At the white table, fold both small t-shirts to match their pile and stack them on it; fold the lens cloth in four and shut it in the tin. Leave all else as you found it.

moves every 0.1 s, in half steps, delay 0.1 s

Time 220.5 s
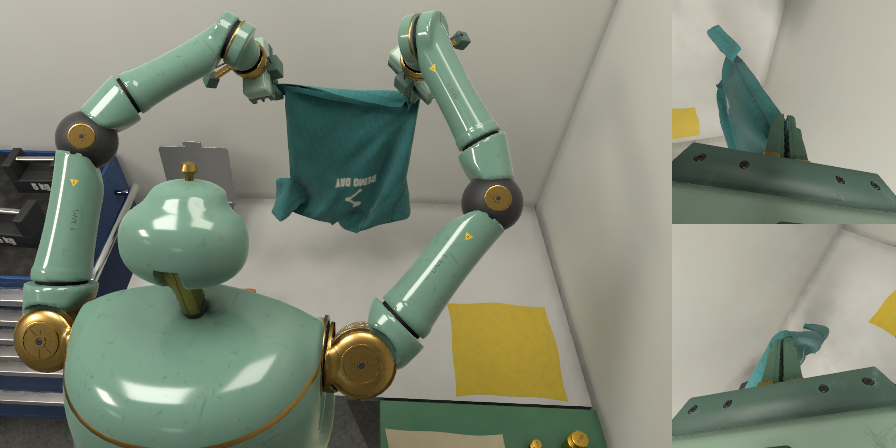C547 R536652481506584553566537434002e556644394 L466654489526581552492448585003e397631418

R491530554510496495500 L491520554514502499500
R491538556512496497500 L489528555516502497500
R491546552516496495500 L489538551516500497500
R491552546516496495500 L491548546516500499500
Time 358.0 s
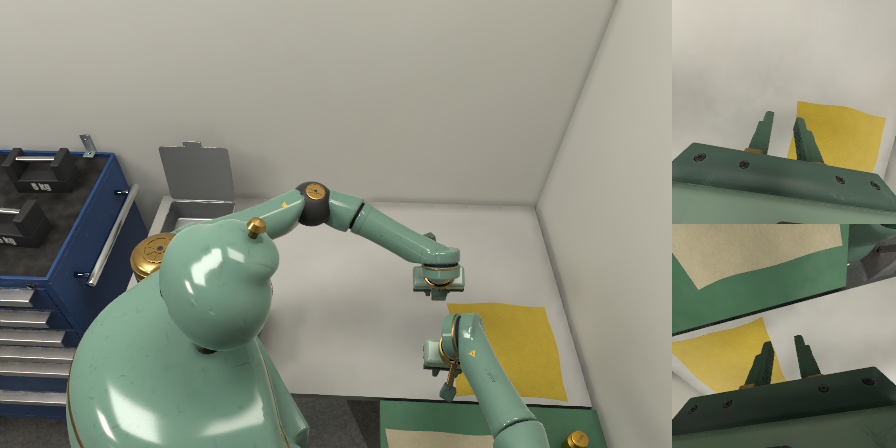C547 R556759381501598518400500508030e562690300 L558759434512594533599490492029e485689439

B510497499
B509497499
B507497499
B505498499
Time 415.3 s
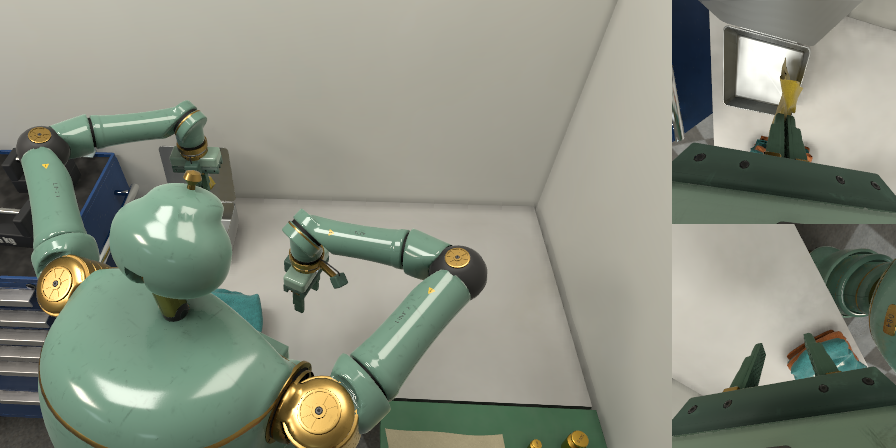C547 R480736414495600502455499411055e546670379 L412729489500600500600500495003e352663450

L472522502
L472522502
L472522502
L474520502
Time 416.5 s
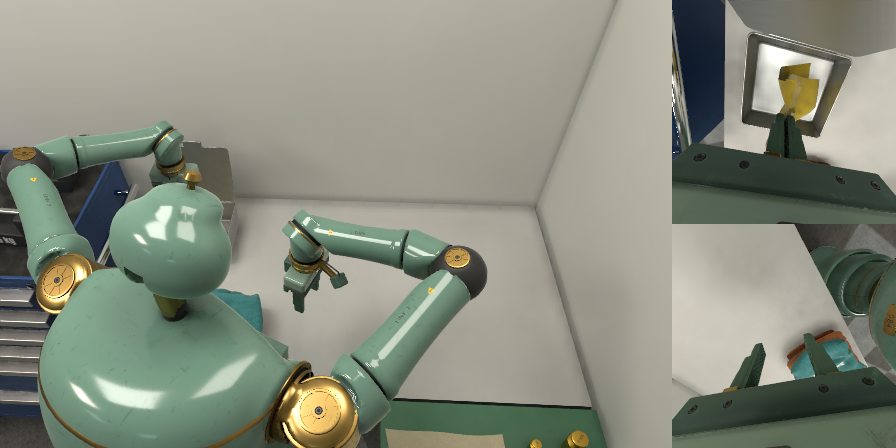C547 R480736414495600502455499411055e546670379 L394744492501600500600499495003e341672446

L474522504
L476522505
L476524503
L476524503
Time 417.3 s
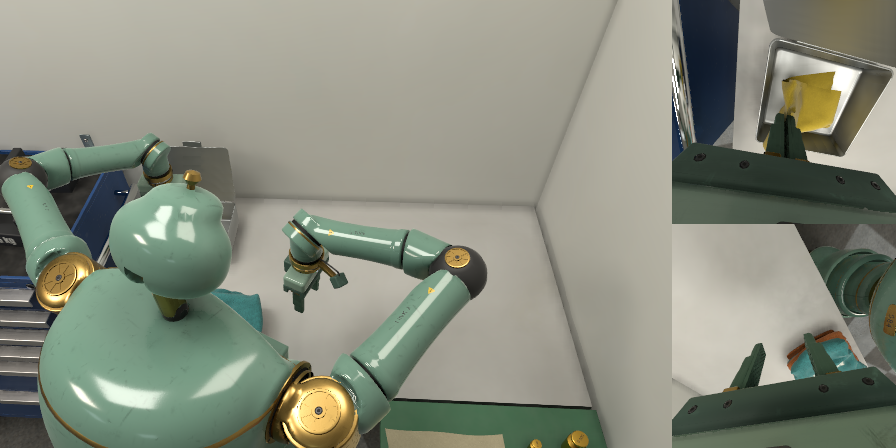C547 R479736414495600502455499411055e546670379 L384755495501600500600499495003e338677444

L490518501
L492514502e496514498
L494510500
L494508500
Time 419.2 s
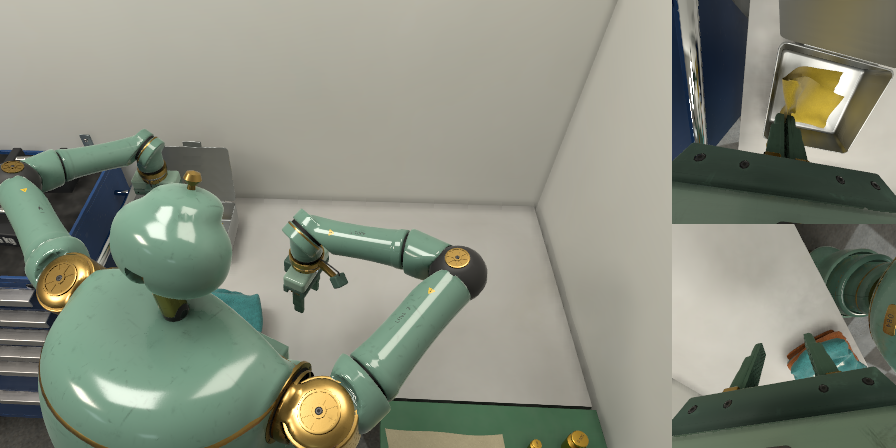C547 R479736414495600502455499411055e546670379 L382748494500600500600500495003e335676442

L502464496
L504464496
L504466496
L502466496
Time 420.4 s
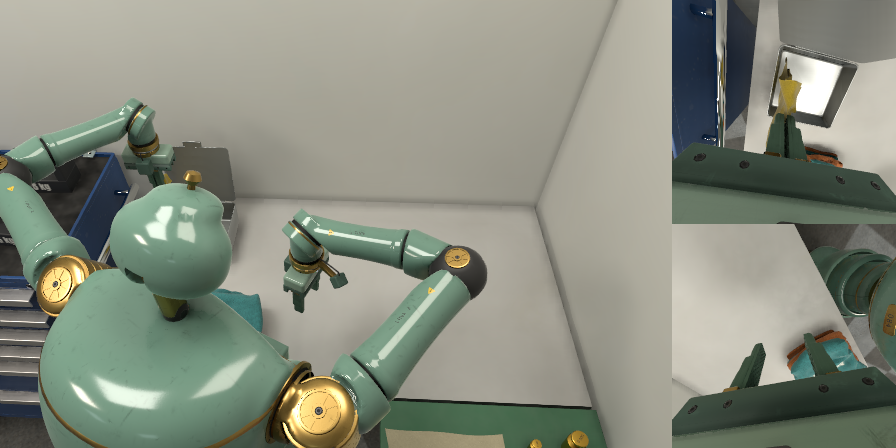C547 R480736414495600502455499411055e546670379 L384726492500600500600500495003e334671440

L500482500
L500488500
L500492498
hold
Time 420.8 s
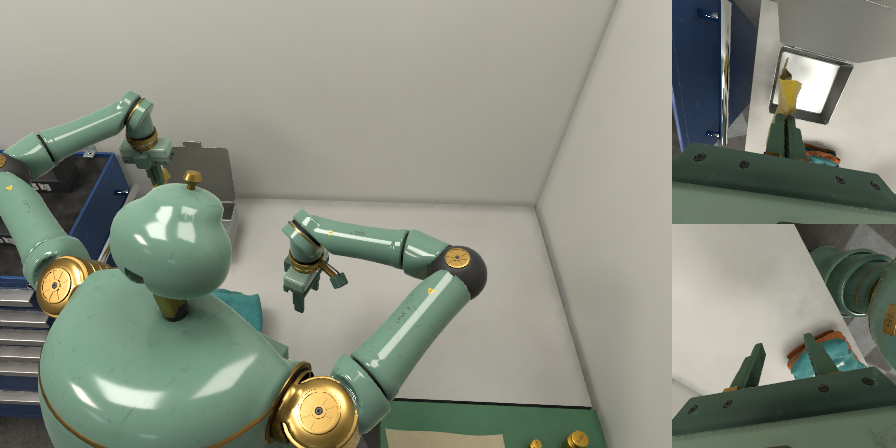C547 R480736414495600502455499411055e546670379 L384723492500600500600500495003e334670440

hold
hold
hold
hold
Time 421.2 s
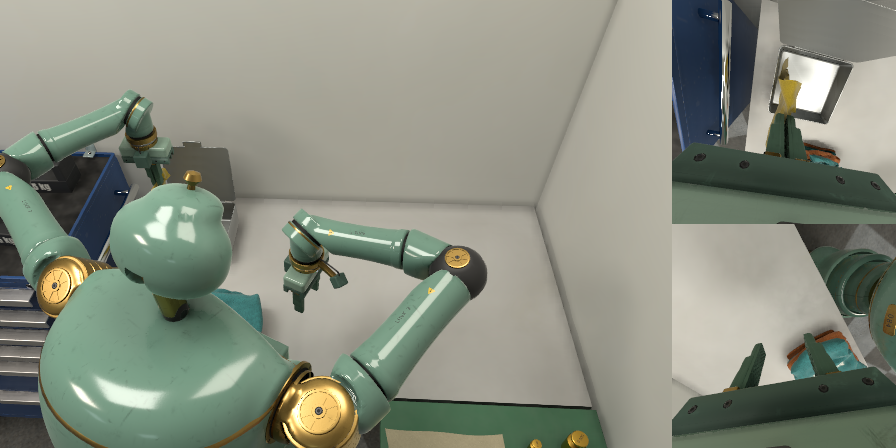C547 R480736414495600502455499411055e546670379 L384722492500600500600500495003e334670440

hold
hold
hold
hold
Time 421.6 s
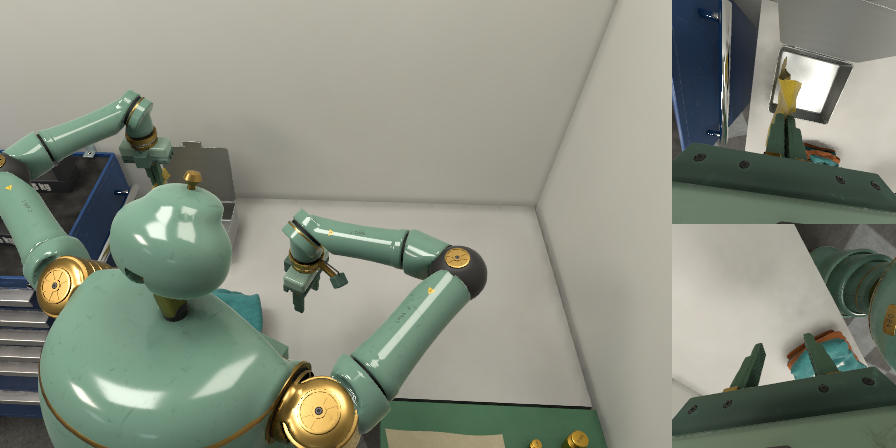C547 R480736414495600502455499411055e546670379 L384722492500600500600500495003e334670440

hold
hold
hold
hold
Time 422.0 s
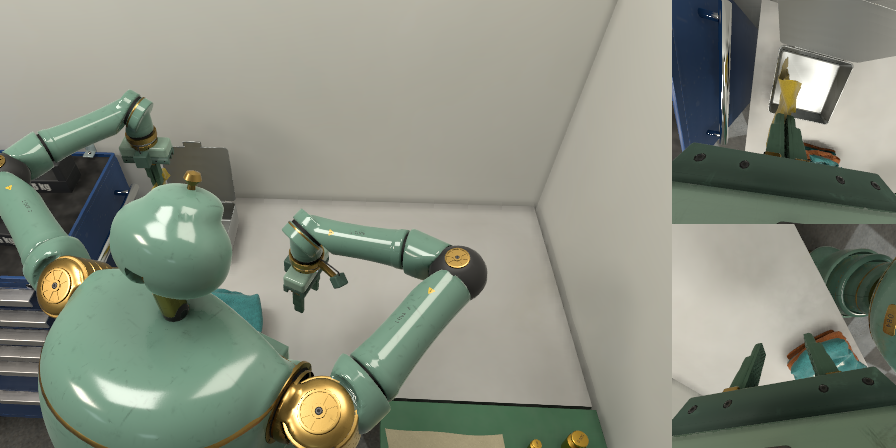C547 R480736414495600502455499411055e546670379 L384722492500600500600500495003e334670440

hold
hold
hold
hold
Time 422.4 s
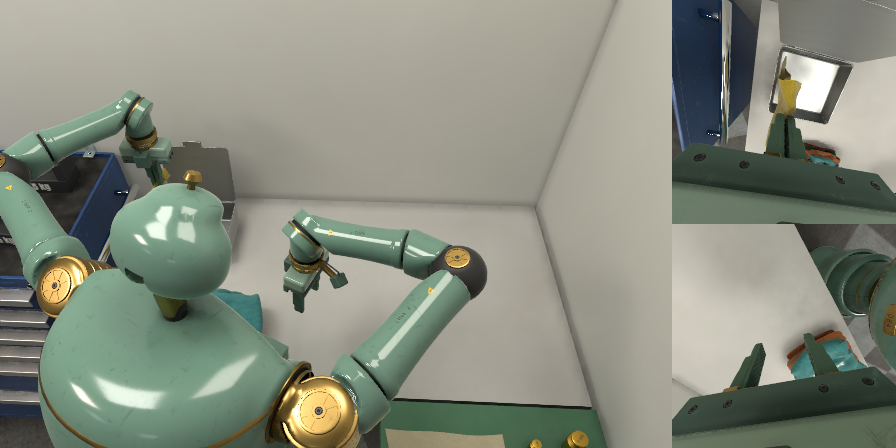C547 R480736414495600502455499411055e546670379 L384722492500600500600500495003e334670440

hold
hold
hold
hold
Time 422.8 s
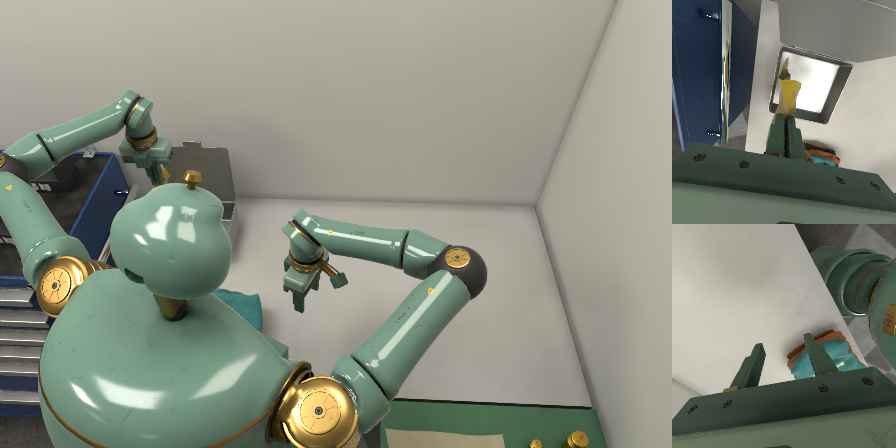C547 R480736414495600502455499411055e546670379 L384722492500600500600500495003e334670440

hold
hold
hold
hold
L498504500500498500500
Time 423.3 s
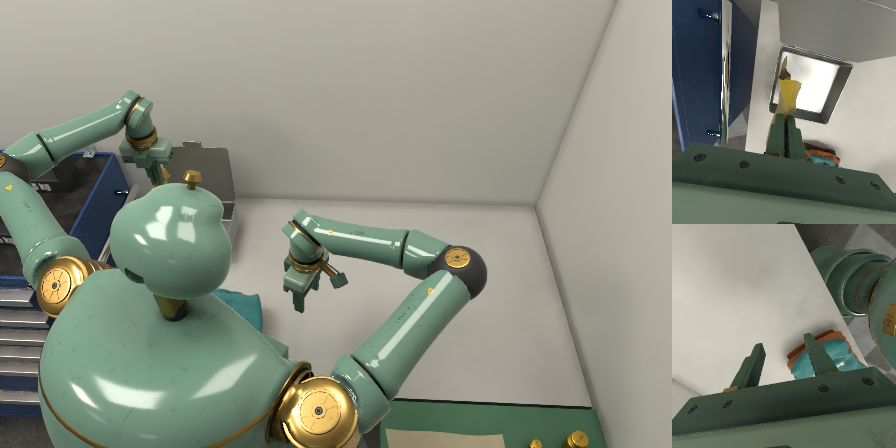C547 R480736414495600502455499411055e546670379 L384722492500600500600500495003e334670440

L496510500
L496516500
L498520498
L504524498
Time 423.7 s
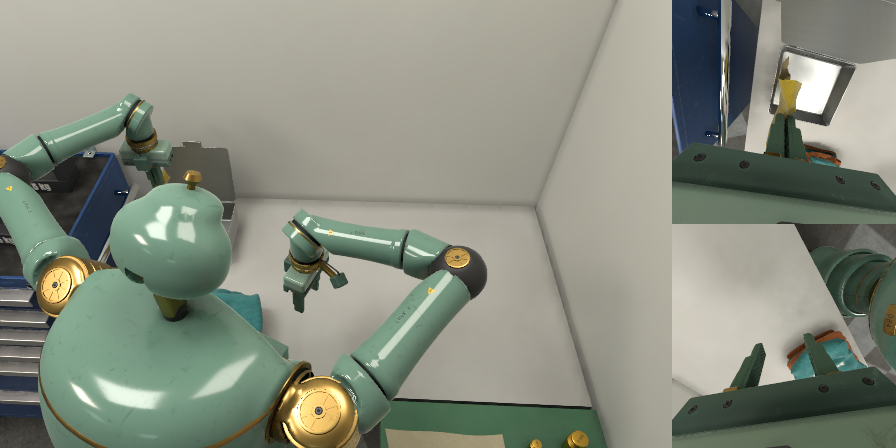C547 R479736414495600502455499411055e546670379 L383726492500600500600500496003e333671440

L512526499
L522526501
L526524502
L528522500
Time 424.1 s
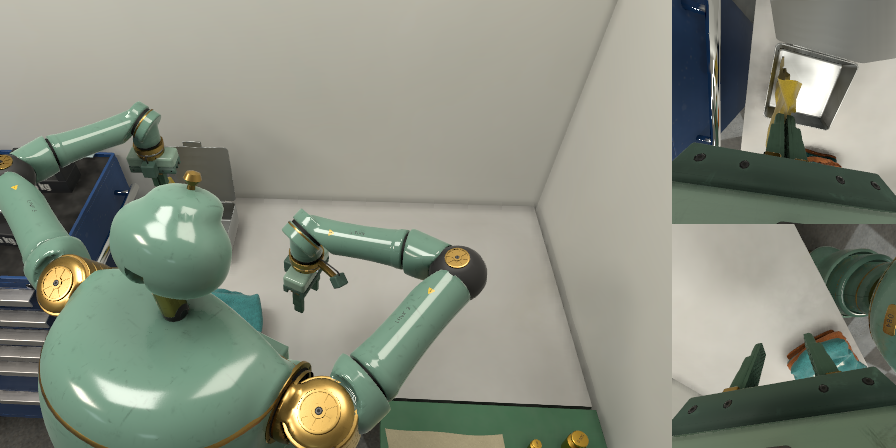C547 R480736414495600502455499411055e546670379 L387732493499600500600501496003e336672442

L528520498
L528520500
L528520500
L528522500e521498517
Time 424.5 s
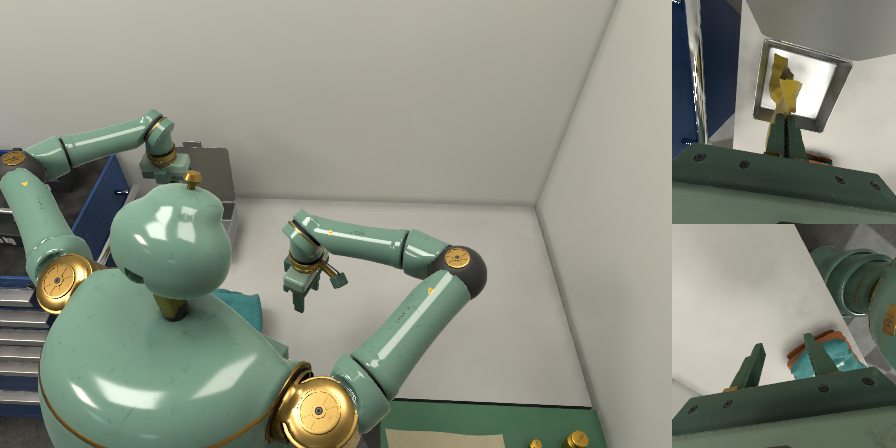C547 R480736414495600502455499411055e546670379 L393736493499600500600501496003e340672445

L528522500e521496515
L528522500500500498500
L528522498
L528522500
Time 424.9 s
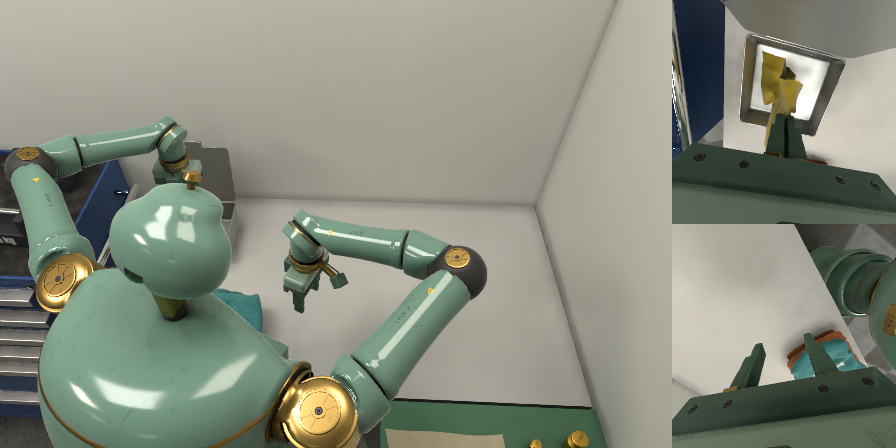C547 R480736414495600502455499411055e546670379 L399741493500600500600500496003e344672448

L528522502
L526522502
L526524500
L526524500
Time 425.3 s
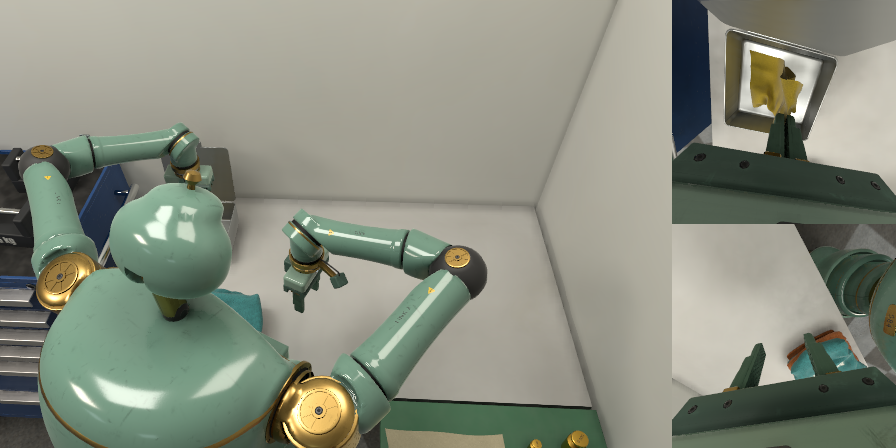C547 R480736414495600502455499411055e546670379 L405747493500600500600500496003e349674451

L526524502
L524524501
L524526501
L522526501
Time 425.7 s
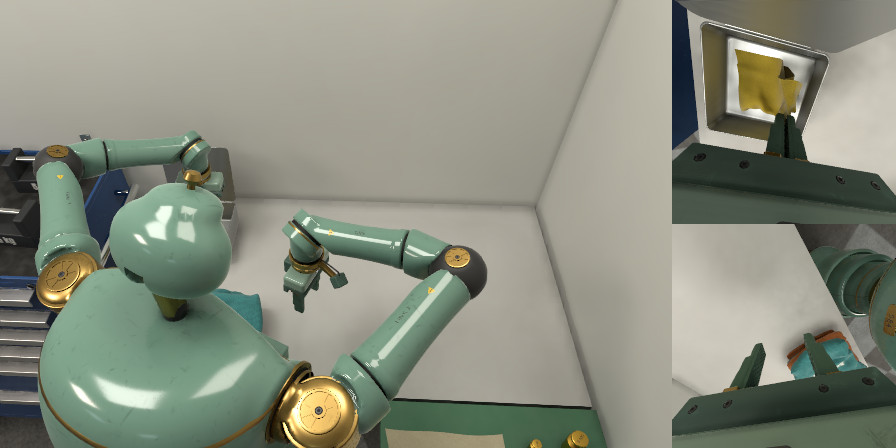C547 R480736414495600502455499411055e546670379 L411752494500600500600500496003e354676454

L520528501
L516524499
L512520499
L508514500
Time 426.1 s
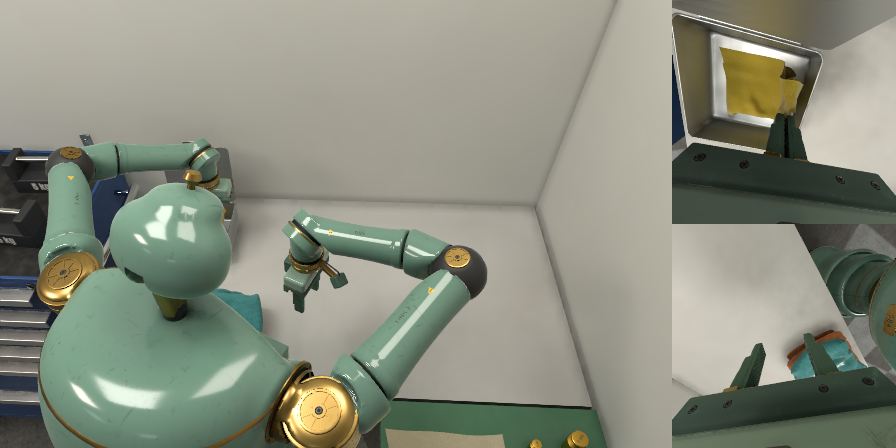C547 R480736414495600502455499411055e546670379 L414758494500600500600500496003e358679455

L504510500
hold
hold
hold
L496500500
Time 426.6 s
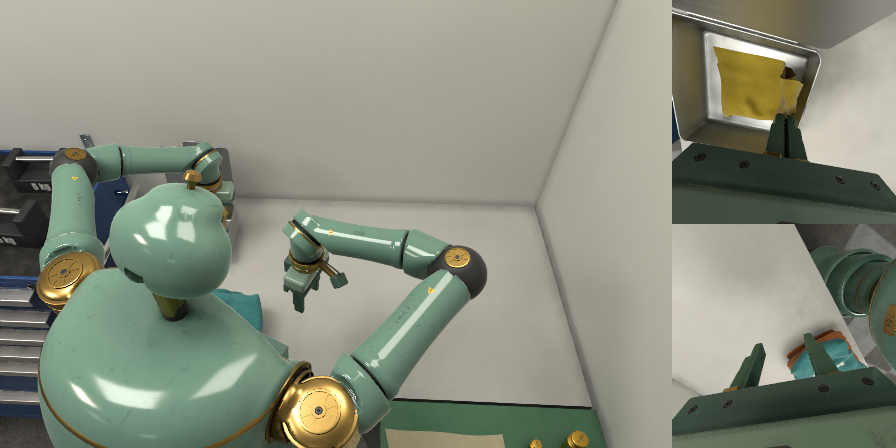C547 R480736414495600502455499411055e546670379 L415759494500600500600500496003e359680456

L492500500498498498500
L484502501
L480502501500498498500
L476504501500496496500
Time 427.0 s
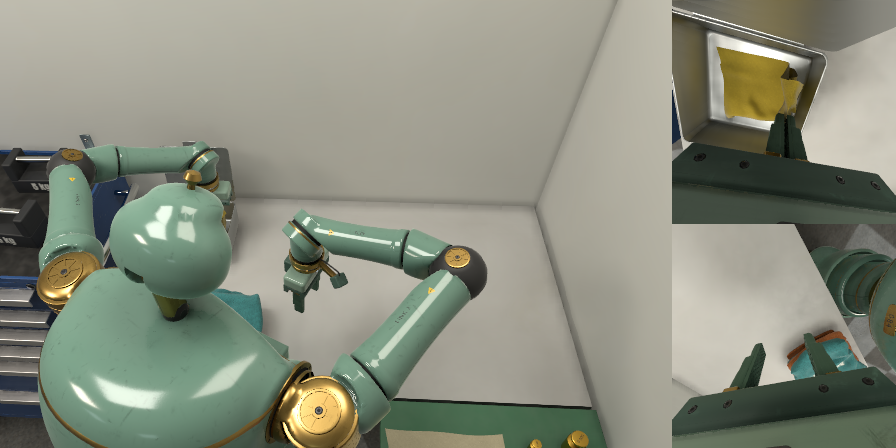C547 R480736414495600502455499411055e546670379 L412760495501600500600499497003e357680455

L472506500500496496500
L472508502500496496500
L472512502500496496500
L474514500500496494500
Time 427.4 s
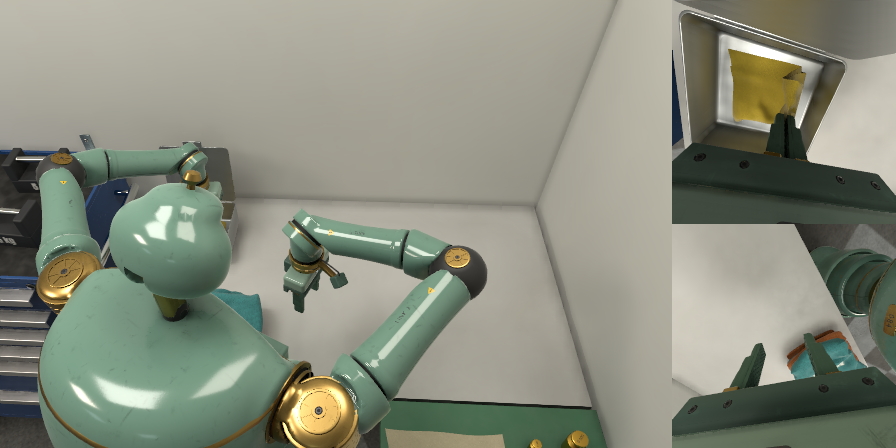C547 R480736414495600502455499411055e546670379 L406762495504600500600496500003e351681453

L474514500500496494500
L476516503500496496500
L476518503500496496500
L478520501500496498500
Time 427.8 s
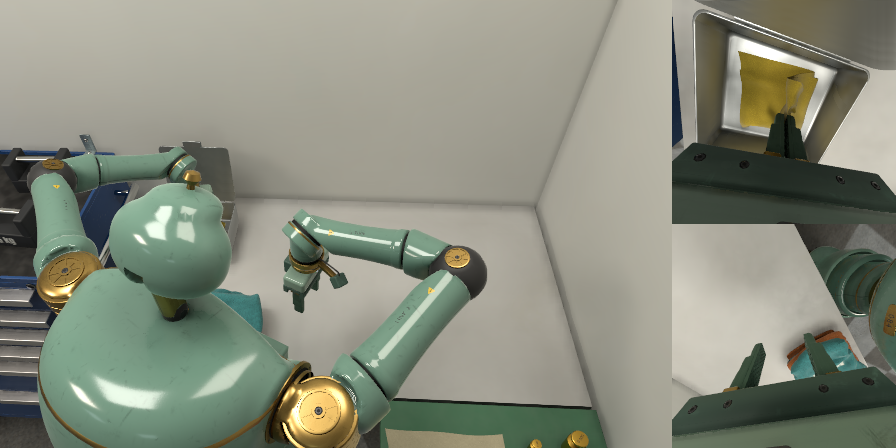C547 R480736414495600502455499411055e546670379 L401766496508600500600492503003e347684450

L478520501500494498500
L478520501500496498500
L480520501500496498500
L480524501500496498500
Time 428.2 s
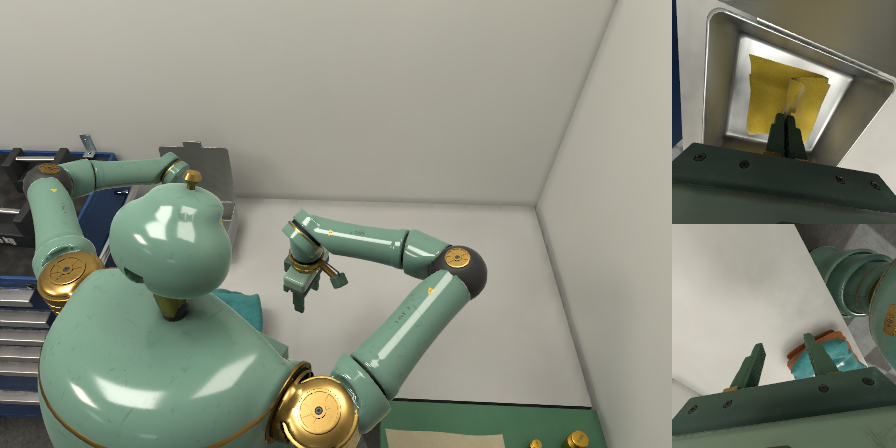C547 R480736414495600502455499411055e546670379 L396771496510600500599490506003e345686449

L484524501502496498500
L488522499
L490520499500496500500
L494514502
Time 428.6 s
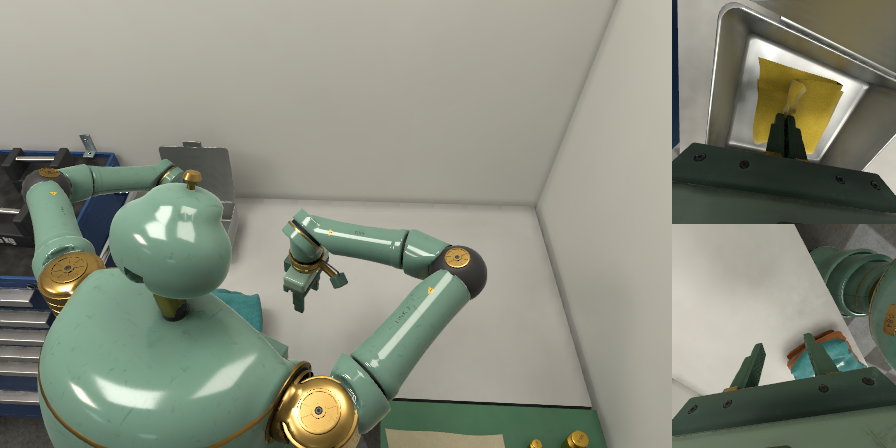C547 R480736414495600502455499411055e546670379 L393776496510599501599490509003e344688449

L498510500
L498504500
hold
hold
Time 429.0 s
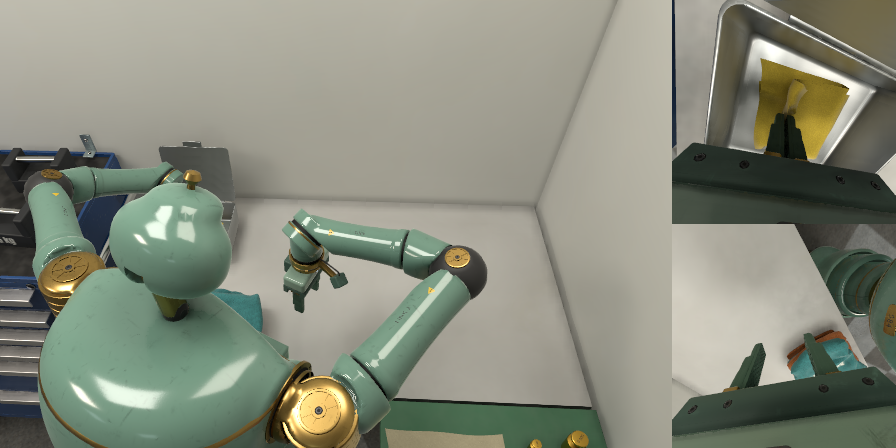C547 R480736414495600502455499411055e546670379 L393777497510599501599490509003e345688449

hold
L500500500
L498502502500498500514
L498502502500498500506
hold
L500500500502500500509
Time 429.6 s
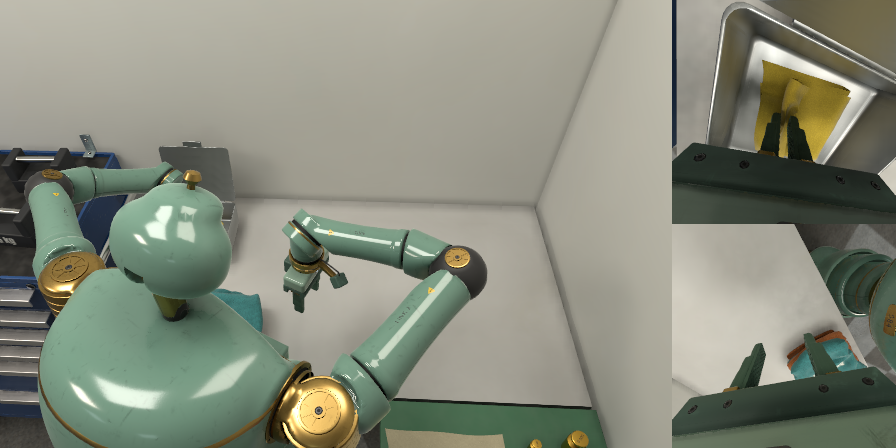C547 R480736414495600502455499411055e546670379 L393778497510599501599490510007e345689449

hold
L500498498500500500500
hold
hold
hold
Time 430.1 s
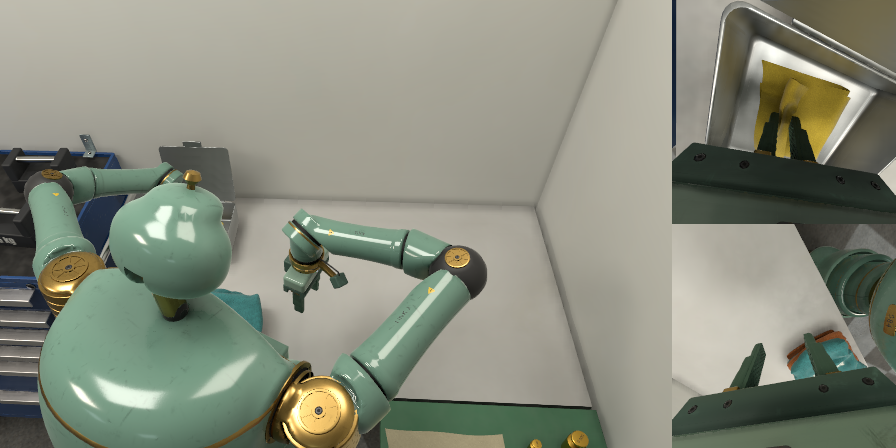C547 R480736414495600502455499411055e546670379 L393778497510599501599490510016e345689449

L496498500
L494494500
L492490500
L488486501500500502500
L486484501500500504500
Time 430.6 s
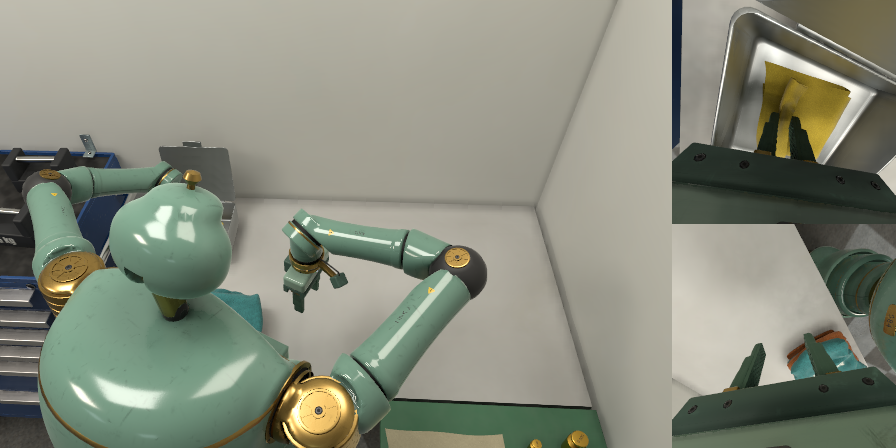C547 R480736414495600502455499411055e546670379 L391776497510599501599490510016e343688448

L486484499
L484484497500500504500
L484482499
L488480499500500504500
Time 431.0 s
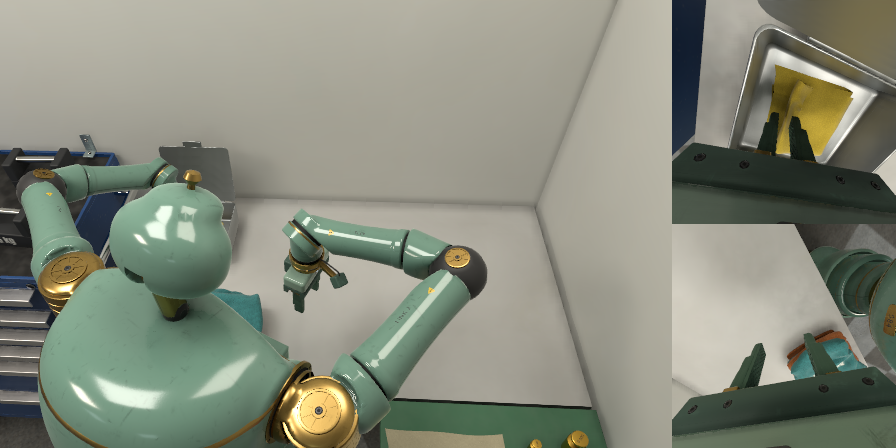C547 R479736414495600502455499411055e546670379 L388773497508600501599492510016e341686447

L490480499500500504500
L494478500500500504500
L496478498498500504500
L498478498498500506500
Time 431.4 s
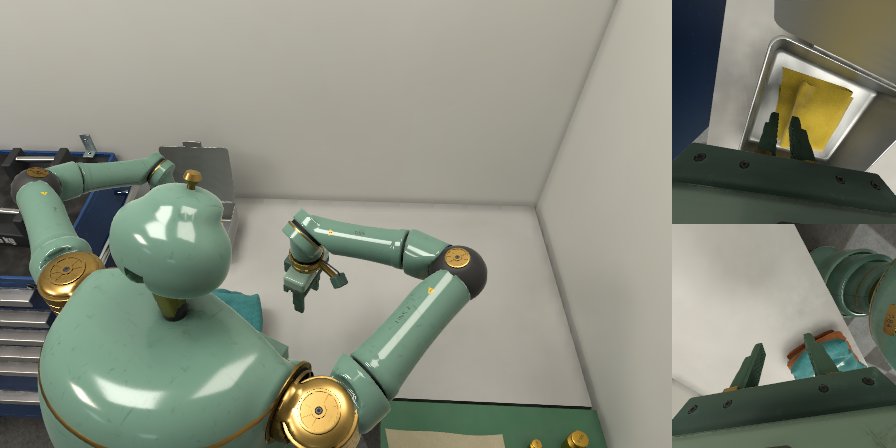C547 R480736414495600502455499411055e546670379 L386769497505600501599495510016e340684446

L498478498500500506500
L500478498
L498480498500500504500
L498486498
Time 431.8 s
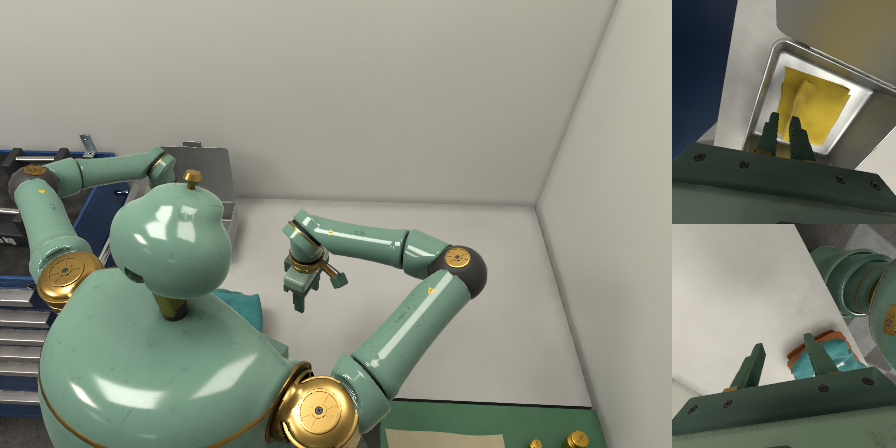C547 R480736414495600502455499411055e546670379 L386764497502600500599498510016e340683446

L500490500
hold
hold
hold
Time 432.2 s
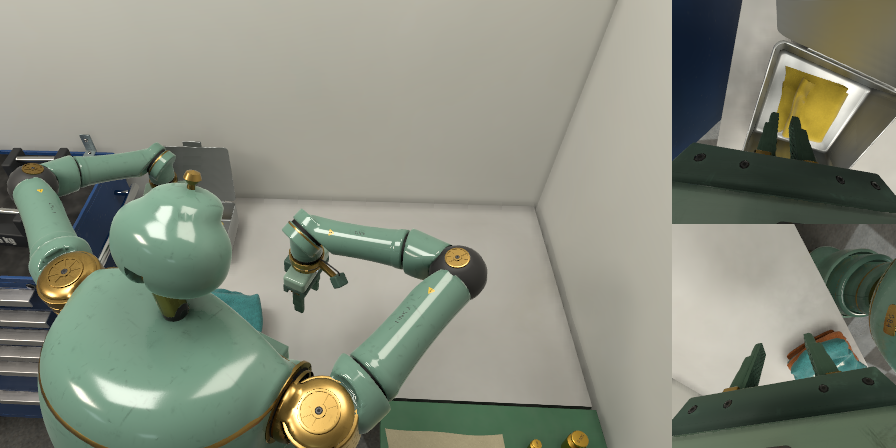C547 R479736414495600502455499411055e546670379 L386762497501600500600499510016e340682446

L506500496
L514502495500502502496
L524504493
L531508492500502500497e519496513
L535512492500504500500
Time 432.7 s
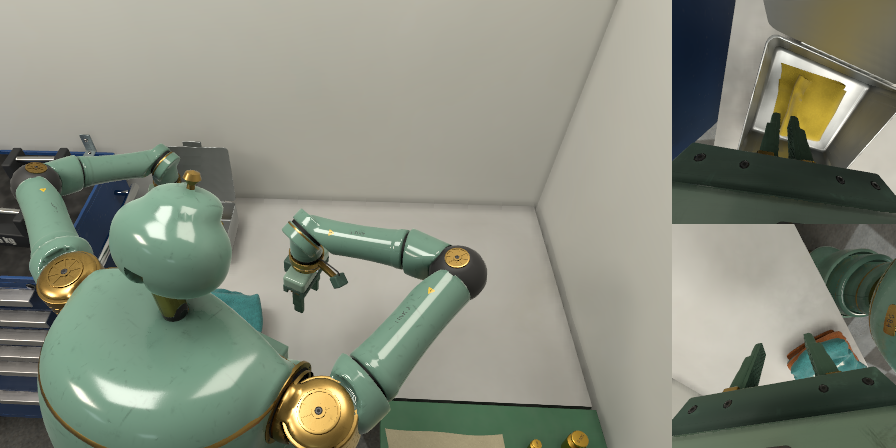C547 R480736414495600502455499411055e546670379 L390763496500600500600500509008e343682448

L535514492
L535520490500502500500
L531524492500502498500
L524530493
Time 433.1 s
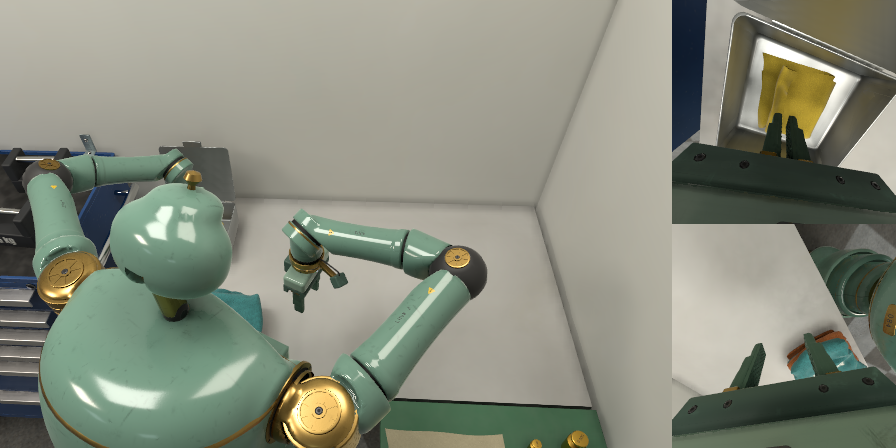C547 R480736414495600502455499411055e546670379 L397767494499600500600501507008e348683451

L516536495500502500503
L508536496500502500503
L504532498500500500496
L500524498
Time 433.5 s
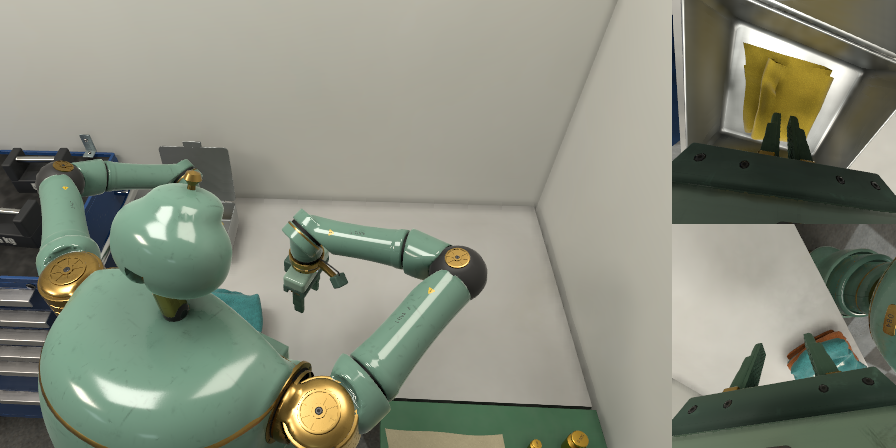C547 R480736414495600502455499411055e546670379 L400775493499600499600501506004e351687453

L500516500
L500508500
L500502500
hold
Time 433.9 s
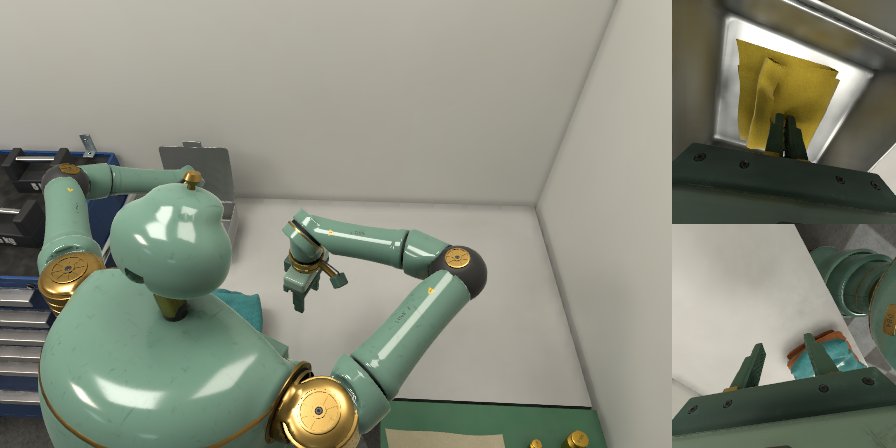C547 R480736414495600502455499411055e546670379 L400778493499600500600501506004e352688453

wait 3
L500500498
L500502498
L500502500
L500502500
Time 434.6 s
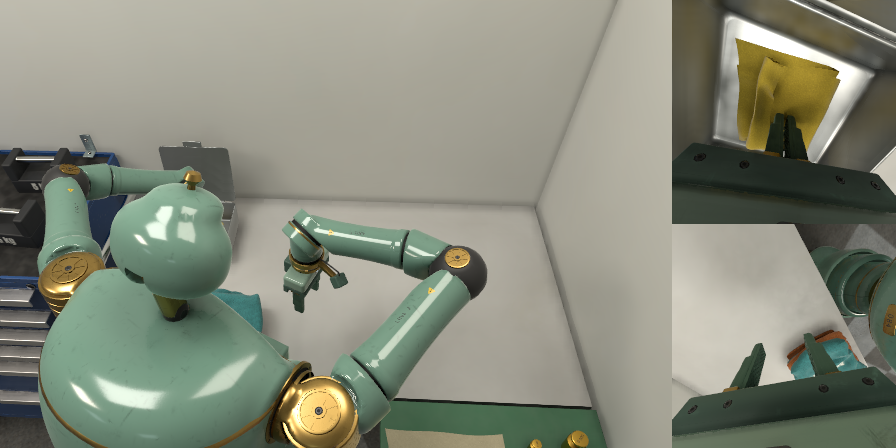C547 R480736414495600502455499411055e546670379 L400779493499600500600501506004e352688453

hold
L500502498
hold
L500502500
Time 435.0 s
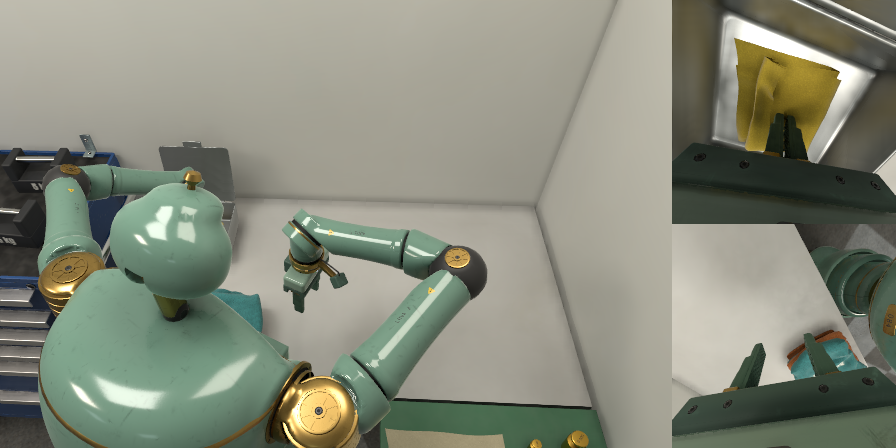C547 R480736414495600502455499411055e546670379 L400779493499600500600501506004e352689453

L498502500500500500506
hold
L496502498500500500504
L494502498
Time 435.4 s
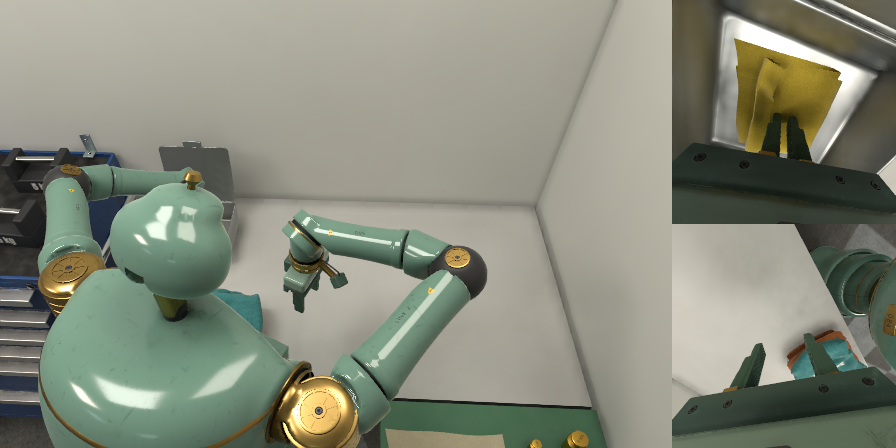C547 R480736414495600502455499411055e546670379 L400780493499600500600501506014e352689453

L492502500500500500505
L494500500
L494500498500500500504
L494500498
